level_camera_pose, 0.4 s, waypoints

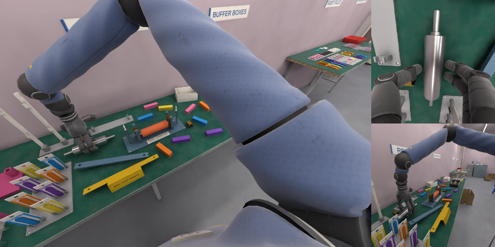R -489 579 432, 0 100 0, 52 0 -85, 53, tips 0 -39 177, 15 37 178, -15 37 178. Base. Camera 1371, 0 71 71, 100 0 0
R378645358500600500552500415053t500500500i500500500m500500500 B500500500

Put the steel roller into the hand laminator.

R378647358500600500552500415051t500502500i500498500m500498500
